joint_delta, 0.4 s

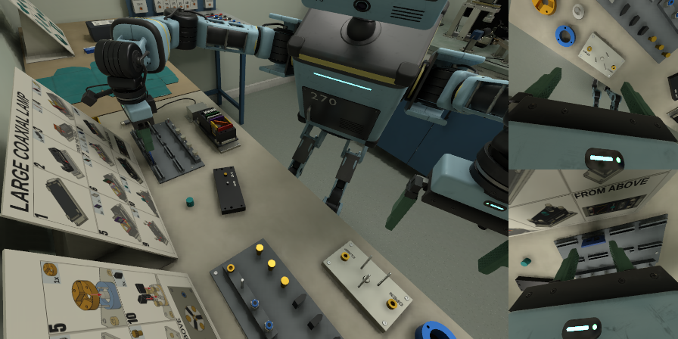R joints 138 48 -100 75 -81 93 -130, 606 -369 928, 0 -1 -100, -40 -92 1, 57. L joints 144 32 -92 64 102 -107 33, 617 274 1049, 0 0 -100, 0 -100 0, 110. Torso joints 323. Base. Camera 912 133 1349, -63 -34 -70, -52 85 6

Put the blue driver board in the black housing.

R477502497503492480497500 L500500500501500500500500 B500500500
